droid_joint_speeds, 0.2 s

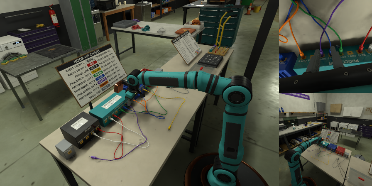R joints 10 3 96 -1 66 1, 732 -125 90, 25 -6 -97, 19 98 -1, 27. Base. Camera 362 739 815, 27 -78 -57, -96 -29 -5

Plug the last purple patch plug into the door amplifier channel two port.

[-0.43, 0.01, -0.01, -0.09, -0.08, 0.29, 0.75, 0.000, 0.000, 0.00]
